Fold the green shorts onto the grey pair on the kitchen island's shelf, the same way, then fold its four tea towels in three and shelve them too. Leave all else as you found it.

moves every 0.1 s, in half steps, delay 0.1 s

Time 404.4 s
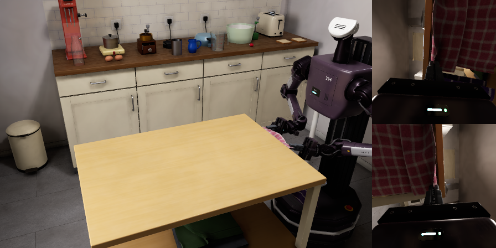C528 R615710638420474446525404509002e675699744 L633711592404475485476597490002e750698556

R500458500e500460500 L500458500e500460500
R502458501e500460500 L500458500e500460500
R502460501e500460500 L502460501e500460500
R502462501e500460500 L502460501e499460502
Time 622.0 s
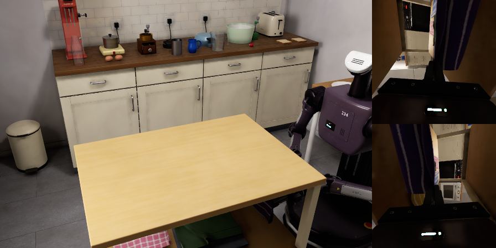C528 R585759584414527457475404490004e675746682 L603759539409527469526596510004e733744528

R443510480503500493500 L442510477503500493500
R444510478503500493500 L442510477503500493500
R444514478503498493500 L444514478503500493500
R450520480504498491500 L452520481503498493500
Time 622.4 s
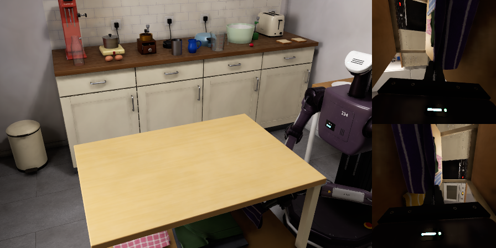C528 R572762579415532458470405488004e667746675 L589762534411533470531594512004e722745529

R477532492503500493500 L479532493501498492500
R511544505 L511544505
R536546513501500498500 L536544513501502498500
R547540518 L547540516
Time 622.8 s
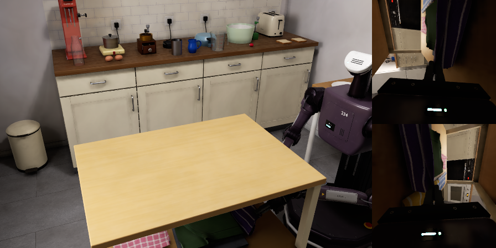C528 R569770578417537458466407486004e668746674 L587770533412537469535593513004e722745530

R548538519499500502500 L548540519499500502500
R548540519498500504500 L548540521498502504500
R547540518498500506500 L547540518499502506500
R547540518498500506500 L547540518499502506500
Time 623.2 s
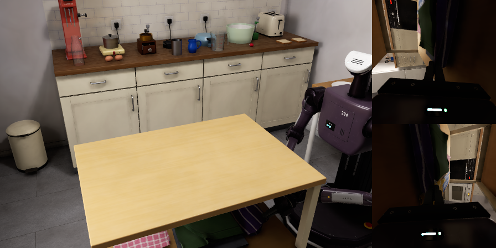C528 R579779582416535458467406487004e675747679 L597779537411536471533593513004e731745531

R547540518497500507500 L547540518497502507500
R545540517496500509500 L545538517496502509500
R535532515497500507500 L536530513499502508500
R524522510498500506500 L524522510499502506500
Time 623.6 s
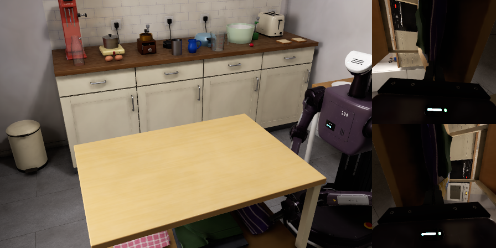C528 R590789587414529457473404489004e681746681 L608789541409529472527596511004e737745532

R515512505 L513512506
hold
R500498500
hold
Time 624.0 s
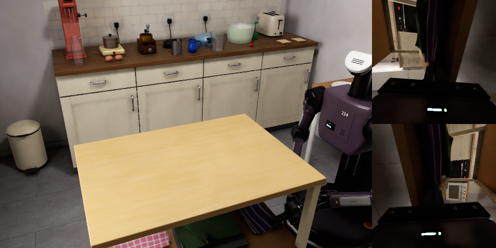C528 R592790587414527457474404490004e682746681 L609790542408528472526596510004e738745533

hold
hold
L500498500
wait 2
R502492501500502500510 L500494500500500500510
R501488503499502502522 L502488501500500500522
R502486501 L502486501
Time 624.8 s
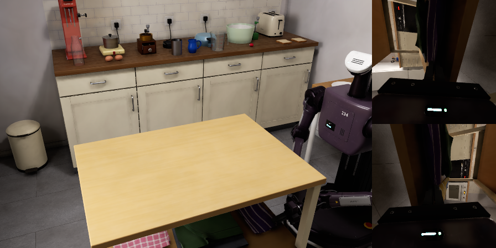C528 R592789587414527457475404490004e682747681 L609789542408528472526596510004e738745532

R502486501 L502486501
R502490501 L502490501
R504494502 L504496502
L504496502
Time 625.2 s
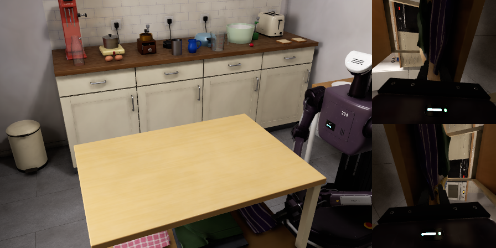C528 R592787587414527457475404490026e682746682 L610787542408528472526596510026e738745532

R506498502 L506496502
R511498505 L509498504
R517498505 L517498507
R526498509500502500500 L528498510
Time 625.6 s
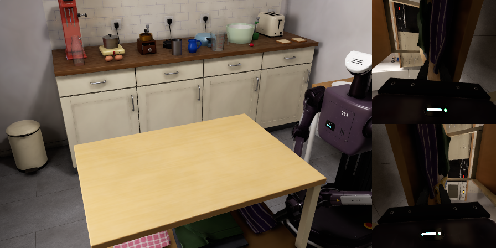C528 R594787588414527457475404490026e683746683 L612787543408528472526596510026e740745532

R535498515 L537498514
R550494520 L548494519
R556488522 L556490522
R547484518501500498500 L546484520
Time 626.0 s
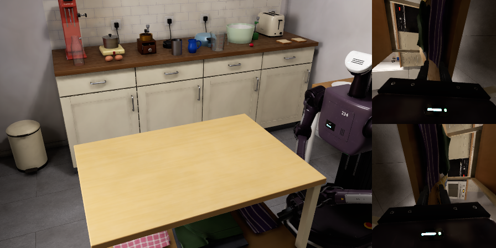C528 R603786592413527458475404490026e689744688 L620786546408528472526596510026e748743532

R532480512502498496504 L533480514502500496503
R534470513503498493500 L534470513503502493500e523486482
R539464515503500493500 L537462516503502493500e523484477
R526474509502500494500 L526474511e500488470
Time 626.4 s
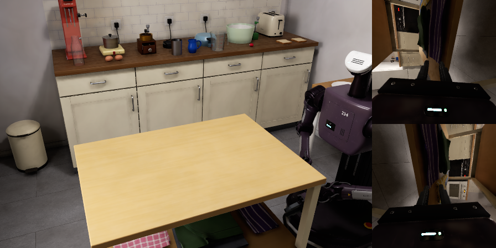C528 R611781595415532458471405488028e693741694 L629781550409532473530595512026e753740528

R507490503 Le471492461
Le457492457
L500498500e457492459
Le458492462
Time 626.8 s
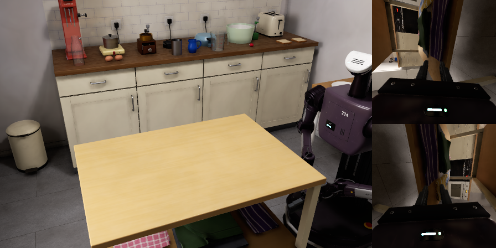C528 R613779596416533458469406487030e693741695 L631779551409533474530594512029e746738519

R502498501 Le456490466
Le454490469
Re478500506 Le466492479
Re450498511
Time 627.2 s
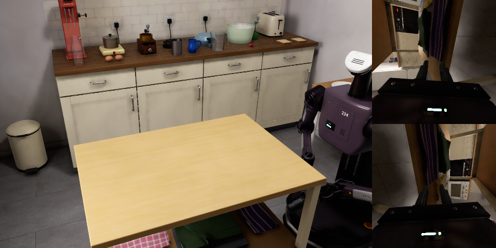C528 R613779596416533458469406488030e691741695 L631779551409533473530595512029e737736513

Re437496510
Re436494507
Re436494503
Re436492501
